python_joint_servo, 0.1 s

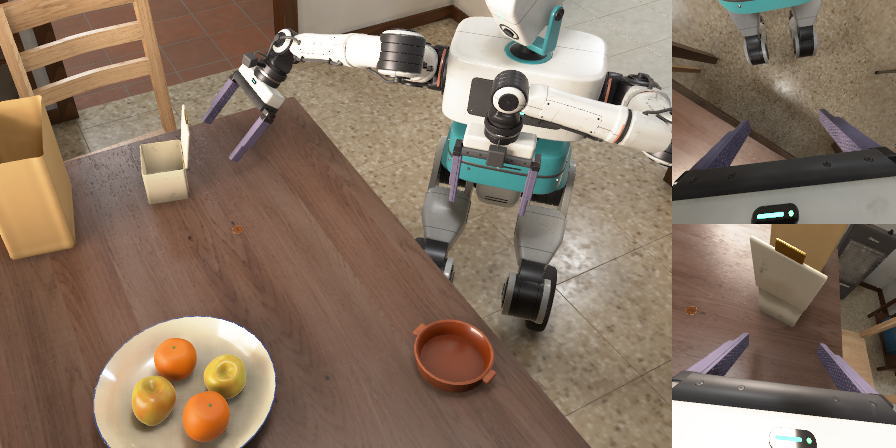R joints 124 -6 93 128 107 61 82, 312 -623 828, 45 -51 -74, -65 -75 13, 128. L joints 111 10 -81 94 -68 101 -93, 372 -15 851, 0 0 -100, 0 100 0, 128. Torso joints 111. Camera 1477 5 1815, -69 -21 -70, -30 95 0
right.servo_j([2.169, -0.108, 1.623, 2.238, 1.873, 1.060, 1.428])
right.gripper.move(0.128)
left.servo_j([1.933, 0.179, -1.419, 1.632, -1.195, 1.754, -1.626])
left.gripper.move(0.128)
torso.move(0.111)

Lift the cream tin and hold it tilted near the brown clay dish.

right.servo_j([2.113, -0.171, 1.701, 2.289, 2.118, 0.991, 1.448])
